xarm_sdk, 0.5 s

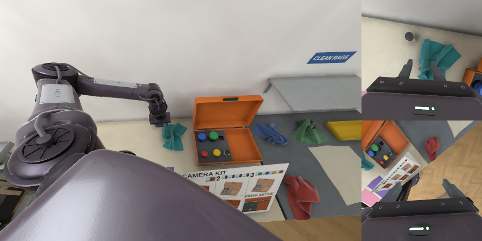R 379 -343 537, 0 0 -100, 0 -100 0, 110. L 405 353 111, 15 16 -98, 63 -78 -3, 49. Base. Head 32 54. Camera 116 39 732, 49 30 -81, 52 -85 0
right.set_servo_cartesian([379.2, -343.0, 537.2, -179.9, 0.1, 0.0])
right.set_gripper_position(850)
left.set_servo_cartesian([404.8, 353.4, 111.4, -178.4, -12.5, 38.6])
left.set_gripper_position(375)
base.move(0.0, 0.0, 0.0)
head.move(31.5, 54.4)

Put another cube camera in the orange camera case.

right.set_servo_cartesian([379.2, -342.9, 537.2, -179.9, 0.1, 0.0])
left.set_servo_cartesian([413.8, 404.7, 100.0, -180.0, -18.0, 53.8])
base.move(0.2, 0.0, 0.0)
head.move(31.4, 54.3)
